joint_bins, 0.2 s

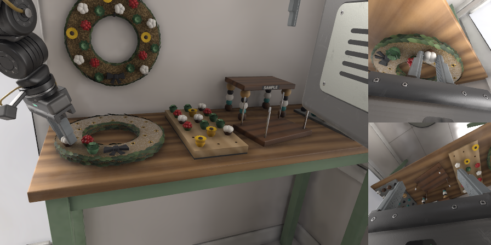R joints 144 -5 -131 104 -33 43 -159, 457 -14 334, 0 0 -100, 0 100 0, 110. L joints 94 77 -120 94 -46 7 68, 470 540 51, 26 -22 -94, 64 77 0, 27. Torso joints 744. Camera -120 323 328, 92 -10 -37, -8 -100 5

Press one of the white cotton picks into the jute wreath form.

128 128 128 128 128 128 128 255 127 127 128 127 129 128 128 98 128
